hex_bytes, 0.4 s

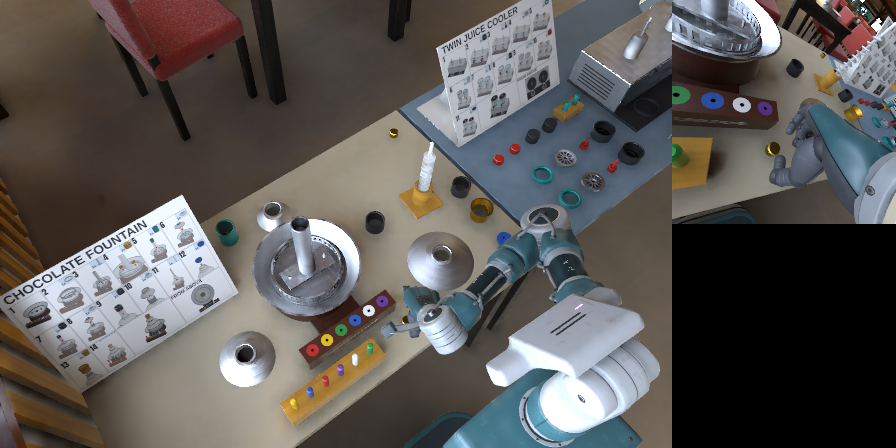R 135 1173 442, -8 100 -1, -12 1 99, 22, tips 17 21 107, 17 73 107, 6 43 74, -10 40 66, -22 39 59. Base. Camera 1222, -3 86 51, 100 3 0

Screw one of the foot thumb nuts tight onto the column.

7F27FA8478007F0813C3F800800800800800800800800800800800800800800800800800800
